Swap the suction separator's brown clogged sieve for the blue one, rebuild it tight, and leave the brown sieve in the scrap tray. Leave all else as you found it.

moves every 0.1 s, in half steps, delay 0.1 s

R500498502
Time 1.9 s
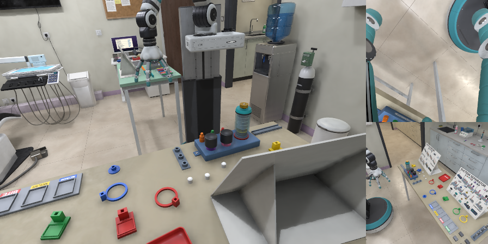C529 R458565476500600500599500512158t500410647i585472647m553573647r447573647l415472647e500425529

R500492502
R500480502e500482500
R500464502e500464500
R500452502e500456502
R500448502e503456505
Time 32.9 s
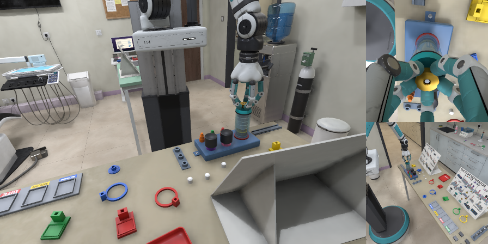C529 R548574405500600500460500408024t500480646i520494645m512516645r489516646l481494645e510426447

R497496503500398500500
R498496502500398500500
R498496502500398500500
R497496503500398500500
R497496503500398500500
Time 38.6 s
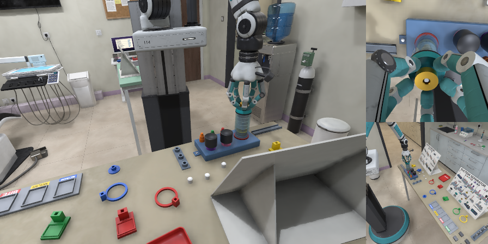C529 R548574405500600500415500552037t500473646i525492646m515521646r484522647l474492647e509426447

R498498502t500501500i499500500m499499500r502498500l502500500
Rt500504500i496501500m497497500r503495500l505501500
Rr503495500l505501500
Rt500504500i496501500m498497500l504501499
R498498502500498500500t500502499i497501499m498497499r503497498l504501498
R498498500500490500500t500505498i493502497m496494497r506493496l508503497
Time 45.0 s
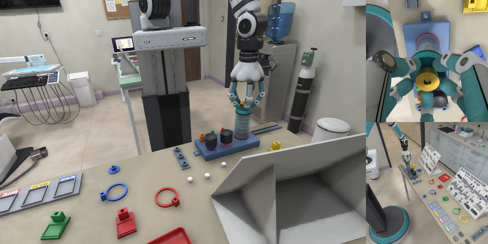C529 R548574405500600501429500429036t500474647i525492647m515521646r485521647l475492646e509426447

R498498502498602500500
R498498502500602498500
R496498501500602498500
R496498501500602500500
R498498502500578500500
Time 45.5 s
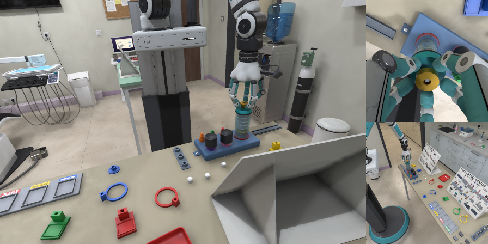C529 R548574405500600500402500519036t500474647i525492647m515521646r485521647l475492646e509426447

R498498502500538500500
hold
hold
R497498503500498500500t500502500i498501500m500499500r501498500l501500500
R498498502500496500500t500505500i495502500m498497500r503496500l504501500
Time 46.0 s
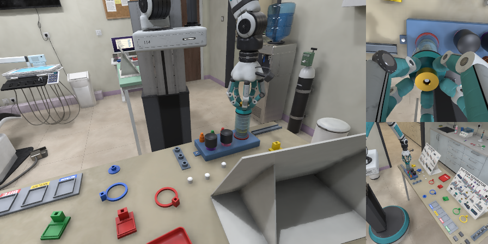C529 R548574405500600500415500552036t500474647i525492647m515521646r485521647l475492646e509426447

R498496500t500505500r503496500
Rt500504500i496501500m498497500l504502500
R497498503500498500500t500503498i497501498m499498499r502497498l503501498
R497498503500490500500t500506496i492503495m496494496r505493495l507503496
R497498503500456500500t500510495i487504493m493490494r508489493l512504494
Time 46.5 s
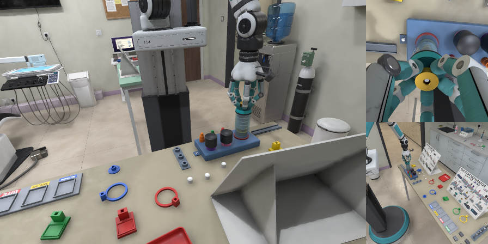C529 R548573405500600500414500551028t500478647i520493647m513518646r487518647l479493646e509426447

R498498502500418500500t500510495i487504493m493490494r509489493l512504494
R498496502500400498500
R497496503500398498500
R497496503500398500500
R497496503500398500500
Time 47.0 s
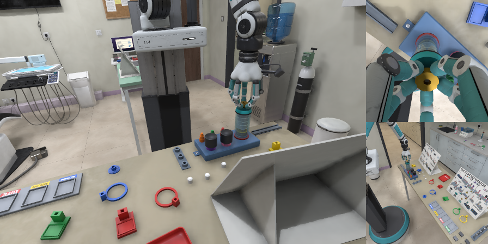C529 R548574405500600500402500481025t500479646i519494645m512516645r488516646l481494645e509426447

R497496503500398500500
R497496503500398500500
R497496503500398500500
R496496501500398500500i487502493
R498496502500398500500
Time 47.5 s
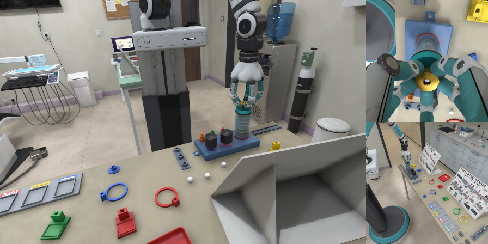C529 R548574405500600500460500408025t500479646i519494645m512516645r488516646l481494645e509426447

R498496502500398500500
R497496503500396500500
R497496503500396500500
R496496501500398500500
R496496501500398500500
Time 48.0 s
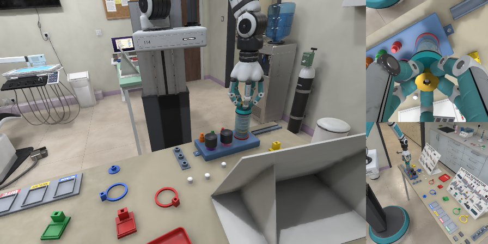C529 R548574405500600500554500416025t500480646i519494645m512516645r488516646l481494645e509426447

R497496503500398500500
R497496503500398500500
R498496502500398500500
R498496502500398500500
R497496503500398500500
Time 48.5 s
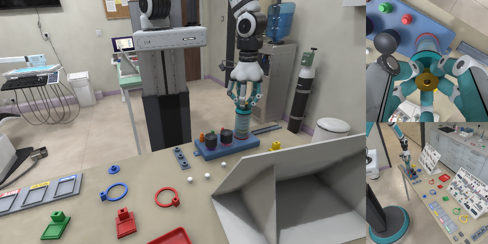C529 R548574405500600500600500497025t500480646i519494645m512516645r488516646l481494645e509426447

R496494501500398500500
R496494501500398500500i487502494m493491495r510490493
R497492503500398500500
R498492502500398500500
R498494502500398500500
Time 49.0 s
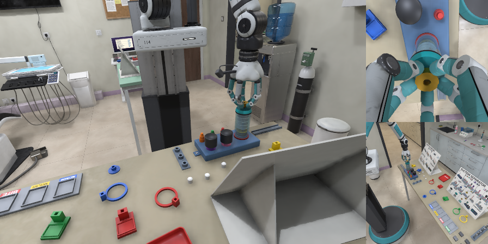C529 R548573405500600500559500581025t500480646i519493645m513516645r489517646l481494645e509425447

R498496500500398500500m491492494r508489493l511501494
R498496500500420500500
R498496502500462500500
Ri488504494l511502495
hold
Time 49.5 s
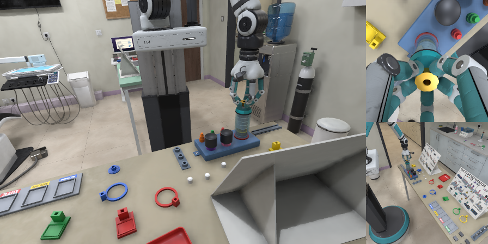C529 R548572405500600500487500599025t500479646i519493646m512516645r488516646l481494645e509425448

R496498501
R496490501
R496476501
R485472497500502498500
R463478490500508500500
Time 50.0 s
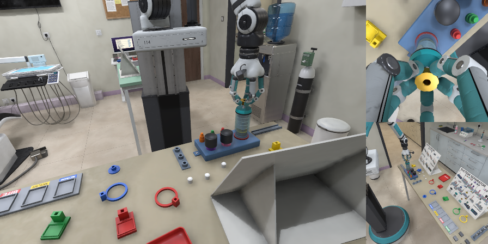C529 R548570405500600500488500599025t500479646i519494646m512516645r488516646l481494645e508424449

R433492476500516500500
R404510464500524500500
R384526458500530500500
R379534455500532500500
R379538455498532500500
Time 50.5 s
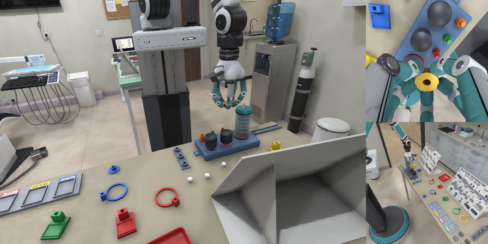C529 R528571397500600501505499600025t500479646i519494646m512516645r488516646l481494645e498422444

R380540457498532502500
R382542459498532502500
R382542457498532500500
R384546456498532500500
R384550458500532502500
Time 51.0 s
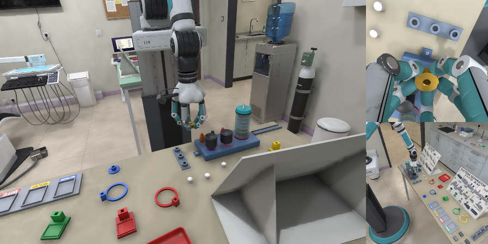C529 R495582385501600500535500594025t500479646i519494646m512516645r488516646l481494645e483429430

R386554458500530502500
R389558459498528500500
R402568464498524500500
R422578470498518502500t500510495l511501495
R451572482498512502500
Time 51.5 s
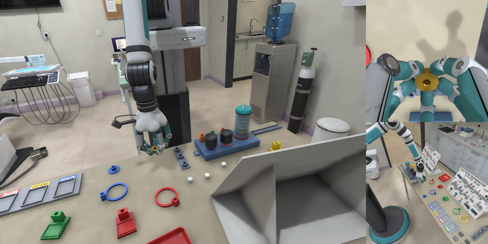C529 R465599374501600501559499580025t500479646i519494646m512516645r488516646l481494645e465444417

R480552494
R498532498
R502518500
R500510502
hold
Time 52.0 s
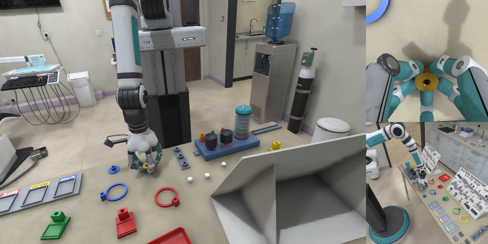C529 R459612372500600500564500577025t500480646i519494646m512516645r488516646l481493645e461456412

hold
hold
Rt500505498i494502497m496496497r505495497l506501498
R498498502500498500500t500499500i499500500m500499500r500499500l501500500
Ri501500500m500501500r500501500l499500500
Rm500501500r500501500
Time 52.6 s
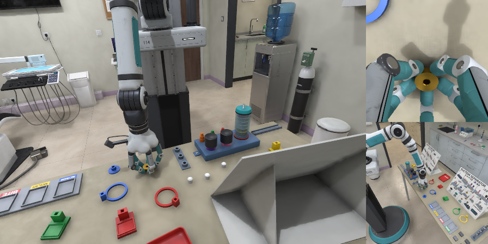C529 R459613372500600500563500578026t500479646i519494646m512517645r487517646l480493646e461456412

Rt500500499i501500499m500501499r500501499l499500499
R500498502t500499500m501501500
Rt500495500i505498500m503504500r497504500l495498500
Rt500493501i507497501m505506501r496507501l493498501
Rm504505501r496506501l494498501
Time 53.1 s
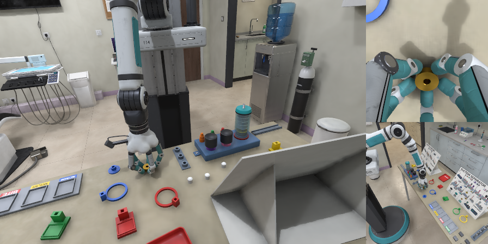C529 R459613372500600500563500578031t500476646i522493645m514519645r486519646l478493645e461456412

R500498502i504499501
Rm501502501
Rt500499500l499500500
hold
hold
R498470502t500497500i503499500m502502500r498502500l497499501
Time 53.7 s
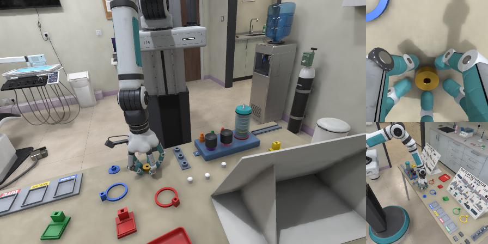C529 R459613372500600500563500578044t500470647i528491647m518524647r482524647l472491646e461456412

R503438503t500494500i507498500m504505500r496505500l494498501
R525420511500494500500t500491500i510497500m505508500r494508500l491497500
R550420522500488500500t500489500i511496500m506509500r494509500l489496500
R579424532500482500500t500491500i509497500m506508500r495508500l491497500
R599434540502476500500m504505500
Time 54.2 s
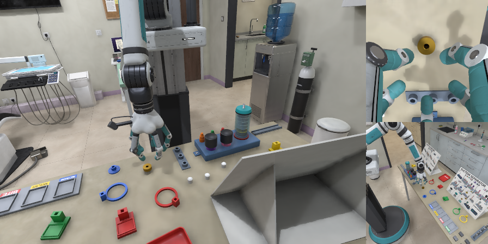C529 R467595375500600499558501581066t500459647i539488647m524533647r476533647l462487647e465443418

R610442545502472500500
R613448547500470500500r499501500
R613452547500470498500
R613456547502470498500
R615458546502468498500
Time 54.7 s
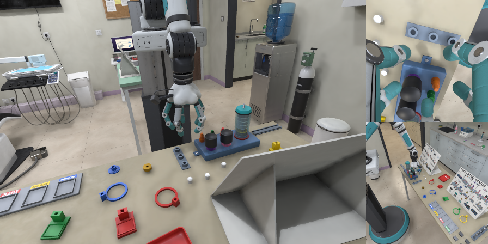C529 R498581386499600499534501594074t500455647i543486647m526536647r474536647l458486647e483428430

R615458546502468498500
R615460548502468500500
R615464548502468500500
R617468546502470498500
R612474545500472498500
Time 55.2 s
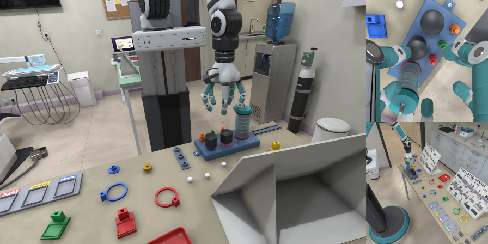C529 R530570399499600500504500600074t500455647i543486647m526536647r474536647l458486647e498422444

R588490536500478498500
R559510526502484498500
R527538512
R507558503
R498568500
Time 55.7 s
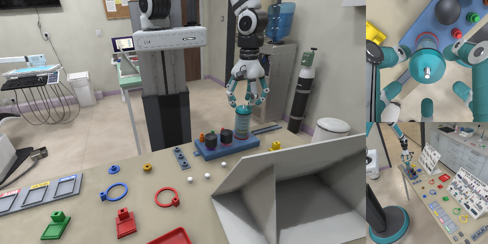C529 R548574405500600500489500599074t500455647i543486647m526536647r474536647l458486647e509425448

R498564500
R497546503
R498526502
R498510502
R497502503
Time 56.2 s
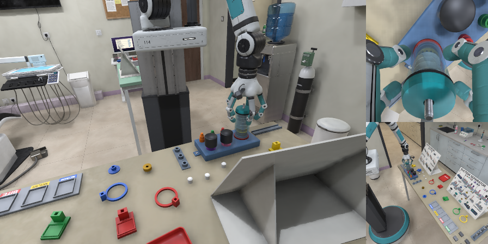C529 R548587405500600500489500599074t500455647i543486647m526536647r474536647l458486647e514435442

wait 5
R496498501
hold
hold
hold
Rt500504500i496501500m498497500r502497500l504501500
Rt500508500i493502500m496494500r504494500l507502500
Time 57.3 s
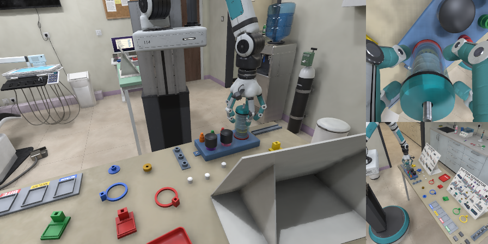C529 R548587405500600500489500599074t500455647i543486647m526536647r474536647l458486647e514435442

Rt500510500i490503500m494492500r506492500l510503500
Rt500506500i495502500m497496500r503496500l505502500
Rt500506500i495502500m497495500r503495500l505502500
Rt500503499i497501499m498497499r502497499l503501499
Rt500508497i490503496m493491496r507491496l511504496
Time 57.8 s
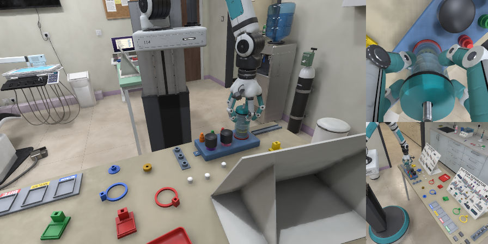C529 R548587405500600500489500599054t500466647i533489647m521529647r479529647l467489647e514435442

Rt500513494i482506492m489485492r511485492l518506492
Rt500516493i479507490m486481490r513482490l521507490
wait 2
R498468502r513483491l521507491
R498434502i480506491
R497402503
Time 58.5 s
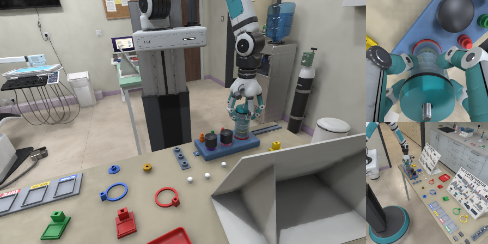C529 R548585405500600500489500599049t500469646i531490645m520527646r480526646l470490646e514433442

R497380503
R498370500
R500378498
R504410489
R513450475
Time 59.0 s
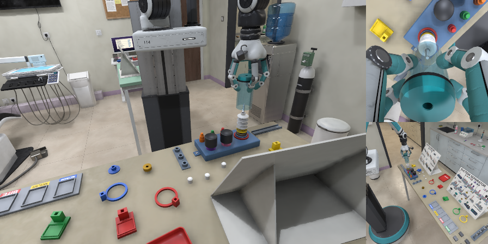C529 R548554405501600500489500599049t500468646i531490645m520527646r481526646l470490646e502416456

R526496451500502502500
R536530431500506502500
R540554421500506500500
R541566419500504498500
R540574423500504498500
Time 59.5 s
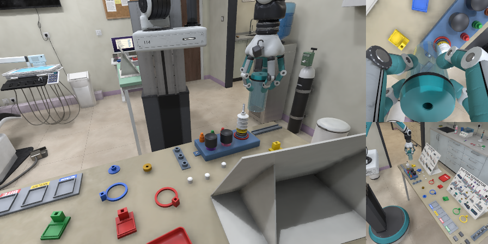C529 R556555390499600500492500600049t500468646i531490645m520527646r481526646l470490646e507424447

R539578428
R536582431498504498500
R533586435
R526592449498502498500
R517592467
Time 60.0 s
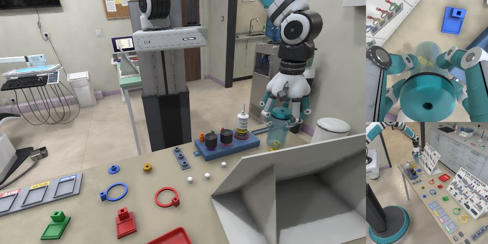C529 R567578370499600501495499600049t500468646i531490645m520527646r481526646l470490646e517451431

R509570484
R501542496
R498522502
R497514503
hold
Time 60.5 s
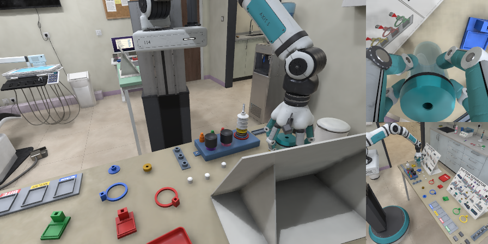C529 R569595365500600501496499600049t500468646i531490645m520527646r481526646l470490646e520468427

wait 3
R498496502t500507497i490503496m493491496r507491496l511504495
Rt500499500i499500500m500499500r500499500l501500500
Ri501500500m500501500r500501500l499500500
Rr500501500
R498492502t500500499m500501500r500501500
